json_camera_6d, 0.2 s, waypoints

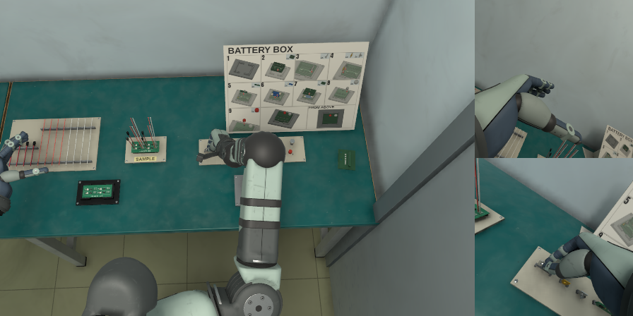R -87 -33 1369, -38 37 85, -2 -92 40, 0, tips 13 35 105, 14 45 106, 5 37 60, -8 34 53. L -458 -11 976, 80 -51 33, 58 79 -20, 81, tips 13 10 103, 18 -89 104, 3 -89 105, -11 -90 102. Base. Camera 1279, 0 -40 -92
{"right": {"position": [-0.087, -0.033, 1.369], "rotation": [-0.926, -0.129, -0.356, -0.024, -0.918, 0.396], "gripper": 0.000, "thumb": [0.013, 0.035, 0.105], "index": [0.014, 0.045, 0.106], "middle": [0.005, 0.037, 0.060], "ring": [-0.008, 0.034, 0.053]}, "left": {"position": [-0.458, -0.011, 0.976], "rotation": [0.158, -0.346, -0.925, 0.581, 0.790, -0.197], "gripper": 0.081, "thumb": [0.013, 0.010, 0.103], "index": [0.018, -0.089, 0.104], "middle": [0.003, -0.089, 0.105], "ring": [-0.011, -0.090, 0.102]}, "base": [0.000, 0.000, 0.000]}

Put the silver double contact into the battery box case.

{"right": {"position": [-0.080, -0.033, 1.354], "rotation": [-0.916, -0.257, -0.309, 0.133, -0.919, 0.370], "gripper": 0.000, "thumb": [0.013, 0.042, 0.103], "index": [0.015, 0.038, 0.104], "middle": [0.005, 0.037, 0.057], "ring": [-0.008, 0.034, 0.052]}, "left": {"position": [-0.457, -0.011, 0.976], "rotation": [0.158, -0.345, -0.925, 0.581, 0.790, -0.196], "gripper": 0.081, "thumb": [0.013, 0.010, 0.103], "index": [0.018, -0.089, 0.104], "middle": [0.003, -0.089, 0.105], "ring": [-0.011, -0.090, 0.102]}, "base": [0.000, 0.000, 0.000]}
